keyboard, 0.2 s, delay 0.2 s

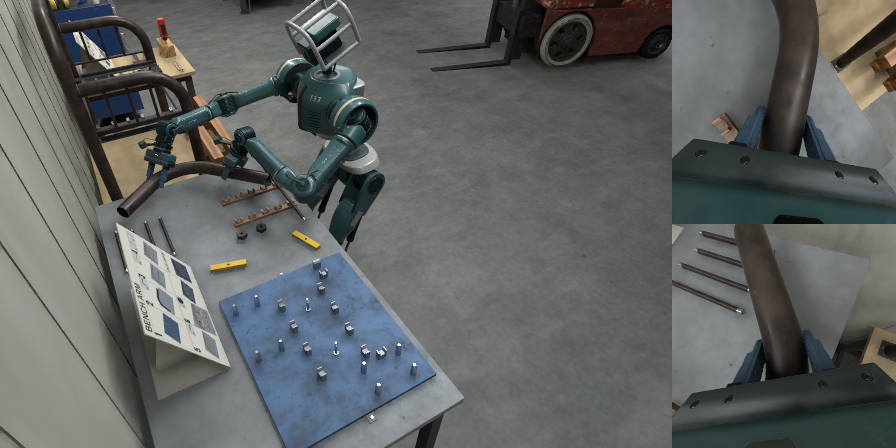R -705 1023 1390, -27 79 -56, -90 0 43, 51. L -435 1021 1452, -47 87 16, 31 0 95, 51. Base. Camera 1100, -1 67 75, 100 1 0

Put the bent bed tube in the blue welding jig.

R> d14 f1 s1 q7 x9 L> d1 f1 w27 q6 l1 x10
